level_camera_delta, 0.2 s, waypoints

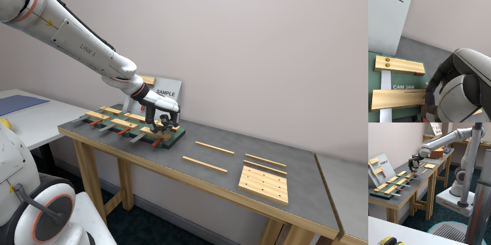R -61 336 626, 8 100 5, 85 -9 52, 0, tips 24 57 155, 27 74 157, 9 63 97, -14 58 86, -31 57 78. Base. Camera 392, 3 42 91, 100 -6 0

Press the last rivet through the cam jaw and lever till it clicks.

R500506500500500500500t500502499i500498499m500500500r500500500l501500500 B500500500
